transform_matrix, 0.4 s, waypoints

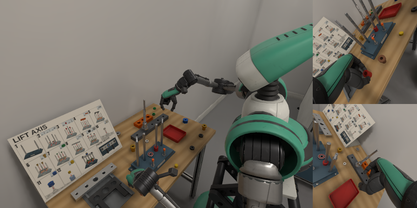R 481 -100 965, 0 -2 -100, 97 25 0, 19, tips 15 23 124, 15 71 125, 7 43 74, -10 40 66, -21 39 60. L 403 313 832, 0 0 -100, -75 66 0, 9, tips 15 -30 124, 15 -64 125, 7 -45 63, -10 -42 56, -22 -41 51. Base. Camera 160 678 1498, 39 -77 -51, -89 -46 1
right matrix: -0.251 0.968 0.000 0.481 0.968 0.251 -0.018 -0.100 -0.017 -0.005 -1.000 0.965; gripper: 0.019; thumb: 0.015 0.023 0.124; index: 0.015 0.071 0.125; middle: 0.007 0.043 0.074; ring: -0.010 0.040 0.066; little: -0.021 0.039 0.060
left matrix: -0.659 -0.752 0.000 0.403 -0.752 0.659 0.004 0.313 -0.003 0.003 -1.000 0.832; gripper: 0.009; thumb: 0.015 -0.030 0.124; index: 0.015 -0.064 0.125; middle: 0.007 -0.045 0.063; ring: -0.010 -0.042 0.056; little: -0.022 -0.041 0.051
base: 0.000 0.000 0.000

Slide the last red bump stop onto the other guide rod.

right matrix: -0.251 0.968 0.000 0.481 0.968 0.251 -0.017 -0.100 -0.017 -0.005 -1.000 0.965; index: 0.015 0.070 0.125; little: -0.021 0.039 0.059
left matrix: -0.659 -0.752 -0.001 0.424 -0.752 0.659 -0.005 0.242 0.004 -0.003 -1.000 0.923; gripper: 0.000; thumb: 0.016 -0.040 0.121; index: 0.017 -0.054 0.122; ring: -0.010 -0.043 0.056; little: -0.021 -0.041 0.051
base: 0.000 0.000 -0.001
